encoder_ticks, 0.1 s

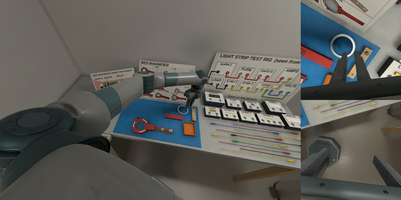R joints -15 124 15 121 -62 72 -145, 450 -428 430, 0 0 -100, 0 -100 0, 128. L joints 64 13 -76 60 -115 85 -75, 714 90 65, -2 0 -100, 87 -49 -1, 20. Torso joints 898. Base. Head 33 50. Camera 121 40 756, 54 35 -77, 55 -84 0
1882,3457,2219,3424,1340,2868,403,128,2782,2198,1185,2729,742,3011,1199,20,898,0,0,2048,2426,2616

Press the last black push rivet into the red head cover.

1882,3457,2220,3425,1341,2867,404,128,2800,2095,1181,2541,739,2963,1124,20,898,0,0,2048,2425,2616
